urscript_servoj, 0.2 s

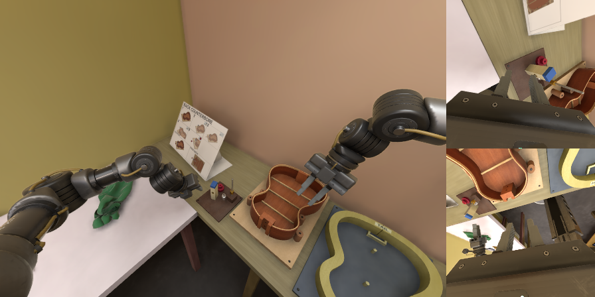R joints 106 41 -101 109 -66 30 -152, 465 -183 1122, -21 39 -90, -70 -70 -14, 28. L joints 58 40 -65 111 -71 -39 -13, 556 197 955, 46 -23 -85, 32 -86 41, 37. Torso joints 832. Base. Camera 135 13 1540, 77 12 -63, 15 -99 0
servoj([1.8424, 0.7111, -1.7649, 1.9091, -1.1536, 0.5253, -2.6561]) # right
rq_move(190) # right
servoj([1.0106, 0.7015, -1.1426, 1.9318, -1.2366, -0.6803, -0.2332]) # left
rq_move(168) # left
set_torso([0.832])
set_base([0.000, 0.000, 0.0000])

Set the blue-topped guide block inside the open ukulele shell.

servoj([1.0744, 0.6538, -1.2149, 1.9446, -1.2575, -0.7362, -0.3029]) # left
set_base([0.000, 0.000, -0.0001])
